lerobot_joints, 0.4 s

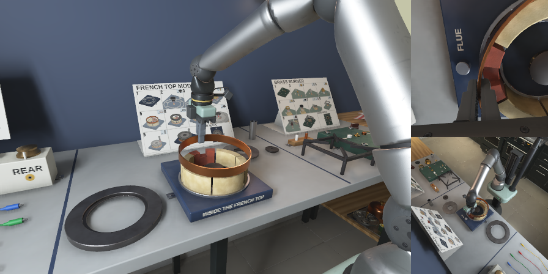R joints 7 28 25 93 -15 57 -66, 582 110 982, 9 0 -100, -100 1 -9, 4. Torso joints 474. Base. Camera -40 387 1236, 85 -40 -34, -43 -90 1
{"j1.pos": 6.7, "j2.pos": 28.1, "j3.pos": 25.2, "j4.pos": 93.3, "j5.pos": -15.5, "j6.pos": 56.9, "j7.pos": -66.1, "grip.pos": 3, "t1.pos": 474.2, "forward.pos": 0.0, "left.pos": 0.0, "turn_left.pos": 0.0}

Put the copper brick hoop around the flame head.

{"j1.pos": 6.2, "j2.pos": 28.9, "j3.pos": 24.8, "j4.pos": 93.5, "j5.pos": -16.1, "j6.pos": 56.7, "j7.pos": -65.6, "grip.pos": 0, "t1.pos": 474.4, "forward.pos": 0.0, "left.pos": -0.2, "turn_left.pos": 0.0}
